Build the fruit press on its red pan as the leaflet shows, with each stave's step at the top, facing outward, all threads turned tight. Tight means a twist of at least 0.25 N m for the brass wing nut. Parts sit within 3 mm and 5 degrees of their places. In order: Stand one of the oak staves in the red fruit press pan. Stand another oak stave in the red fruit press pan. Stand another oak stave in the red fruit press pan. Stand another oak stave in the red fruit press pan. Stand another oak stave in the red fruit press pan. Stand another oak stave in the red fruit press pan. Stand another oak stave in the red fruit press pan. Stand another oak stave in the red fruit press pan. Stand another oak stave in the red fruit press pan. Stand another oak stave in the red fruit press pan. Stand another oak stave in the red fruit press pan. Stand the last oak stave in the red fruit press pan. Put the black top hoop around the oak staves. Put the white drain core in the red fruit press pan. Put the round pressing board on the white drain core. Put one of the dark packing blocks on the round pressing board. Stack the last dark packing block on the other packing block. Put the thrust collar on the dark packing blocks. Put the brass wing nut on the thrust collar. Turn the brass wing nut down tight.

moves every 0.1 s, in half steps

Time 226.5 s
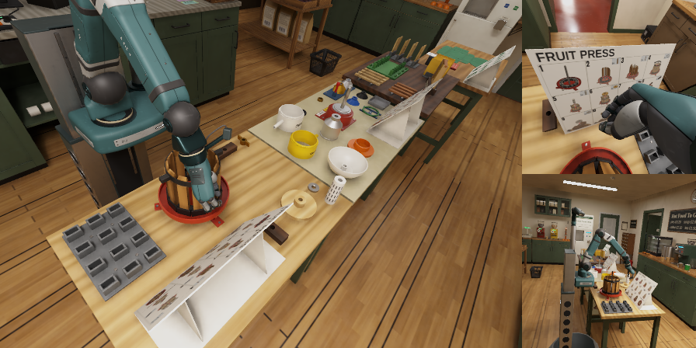C545 R491640363530587538505538408009t515540624i521563626m504563626e417531419

hold
hold
hold
hold
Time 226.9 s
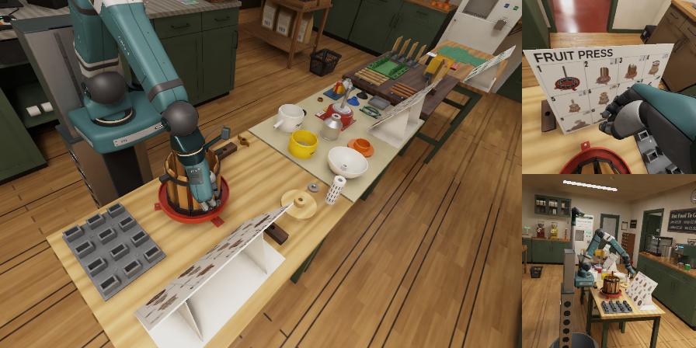C545 R490640363530587538505538408009t515540624i521563626m504563626e417531418

hold
hold
hold
hold
hold
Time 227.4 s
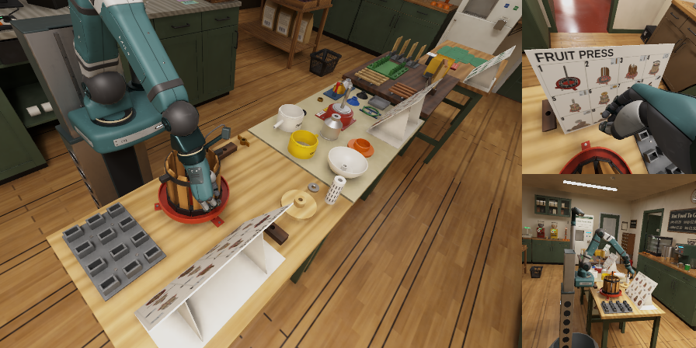C545 R490640364530587538506538408009t515540624i521563626m504563626e417531418

Rt500496501 B500500500
hold
Rt500490500i500505500m500506500
Rt500479500i500515500m500513500
Rt501476501i500523500m500526500
